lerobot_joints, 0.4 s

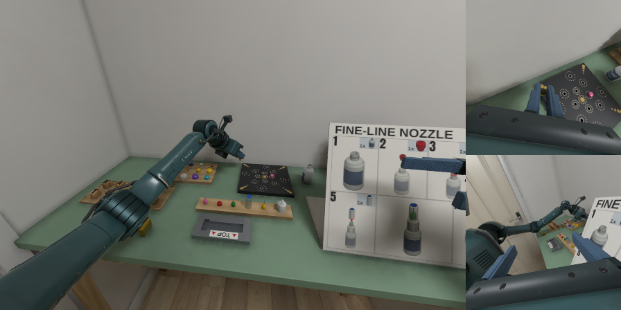R joints 31 37 17 111 -57 90 -25, 388 -229 1062, 12 99 -7, 99 -12 -12, 110. L joints 68 15 -37 57 -127 66 -12, 731 116 892, 61 -42 -67, -56 -83 0, 12. Torso joints 254. Base. Camera 119 18 1212, 87 18 -46, 20 -98 0
{"right_j1.pos": 30.8, "right_j2.pos": 37.4, "right_j3.pos": 17.2, "right_j4.pos": 111.1, "right_j5.pos": -57.2, "right_j6.pos": 89.8, "right_j7.pos": -25.3, "right_grip.pos": 100, "left_j1.pos": 68.2, "left_j2.pos": 14.8, "left_j3.pos": -37.1, "left_j4.pos": 57.0, "left_j5.pos": -126.9, "left_j6.pos": 65.6, "left_j7.pos": -12.2, "left_grip.pos": 11, "t1.pos": 254.5, "forward.pos": 0.0, "left.pos": 0.0, "turn_left.pos": 0.0}

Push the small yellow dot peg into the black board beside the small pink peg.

{"right_j1.pos": 30.9, "right_j2.pos": 37.4, "right_j3.pos": 17.1, "right_j4.pos": 111.1, "right_j5.pos": -57.2, "right_j6.pos": 89.8, "right_j7.pos": -25.3, "right_grip.pos": 100, "left_j1.pos": 68.4, "left_j2.pos": 7.0, "left_j3.pos": -39.0, "left_j4.pos": 56.7, "left_j5.pos": -131.0, "left_j6.pos": 65.1, "left_j7.pos": -8.7, "left_grip.pos": 0, "t1.pos": 254.1, "forward.pos": -0.2, "left.pos": 0.1, "turn_left.pos": 0.0}
